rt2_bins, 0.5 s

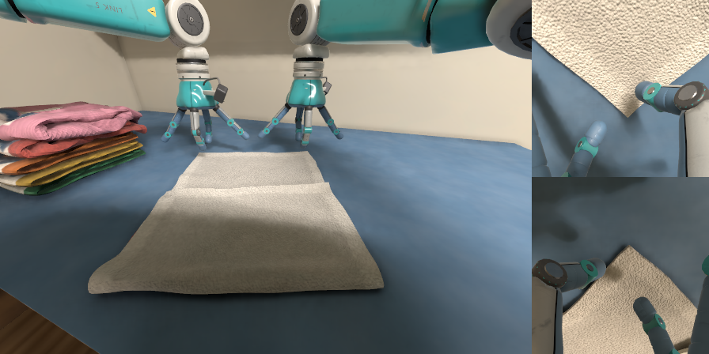R 580 -33 40, -4 0 -100, -99 -13 4, 37, tips 0 -25 123, 92 0 112, 0 25 123, -95 0 110. L 549 190 38, -5 -1 -100, -99 -13 5, 37, tips 0 25 123, 96 0 109, 0 -25 123, -92 0 112. Base. Head 6 31. Camera 167 9 185, 85 9 -52, 10 -99 0

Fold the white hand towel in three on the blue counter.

0 128 126 113 128 128 126 180 128 128 128 128 128 128 128 128 128 128 128 128 131 133 115 128 128 128 181 128 128 128 128 128 128 128 128 128 128 128 128 128 128 128 128 128
